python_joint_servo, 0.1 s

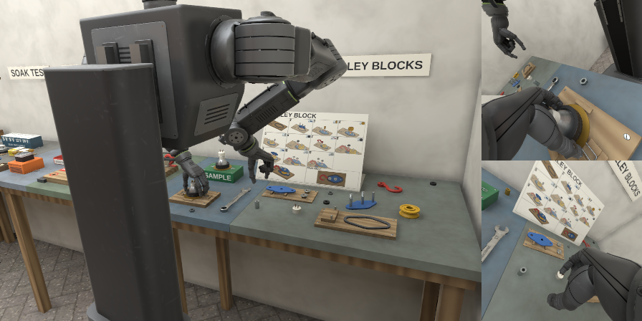R joints 85 1 -127 104 45 -81 139, 424 22 139, 0 0 -100, 95 -31 0, 25, tips 12 14 104, 13 65 105, 5 37 62, -8 34 55, -18 32 50. L joints 62 53 -111 67 -38 48 65, 426 316 33, -1 1 -100, 8 100 1, 71, tips 13 2 105, 17 -81 105, 3 -81 105, -11 -81 102, -23 -81 89. Torso joints 921. Base. Camera -450 -509 543, 78 54 -32, 55 -83 -5
right.servo_j([1.490, 0.021, -2.221, 1.811, 0.787, -1.418, 2.423])
right.gripper.move(0.025)
right.move_thumb(0.012, 0.014, 0.104)
right.move_index(0.013, 0.065, 0.105)
right.move_middle(0.005, 0.037, 0.062)
right.move_ring(-0.008, 0.034, 0.055)
right.move_little(-0.018, 0.032, 0.050)
left.servo_j([1.078, 0.930, -1.942, 1.174, -0.665, 0.833, 1.134])
left.gripper.move(0.071)
left.move_thumb(0.013, 0.002, 0.105)
left.move_index(0.017, -0.081, 0.105)
left.move_middle(0.003, -0.081, 0.105)
left.move_ring(-0.011, -0.081, 0.102)
left.move_little(-0.023, -0.081, 0.089)
torso.move(0.921)
base.move(0.000, 0.000, 0.000)

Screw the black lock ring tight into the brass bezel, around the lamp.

right.move_thumb(0.012, 0.014, 0.105)
right.move_ring(-0.008, 0.033, 0.055)
right.move_little(-0.018, 0.032, 0.049)
left.servo_j([1.070, 1.092, -1.996, 1.471, -0.580, 0.283, 1.556])
left.move_thumb(0.012, 0.002, 0.105)
left.move_ring(-0.011, -0.082, 0.102)
left.move_little(-0.023, -0.081, 0.090)
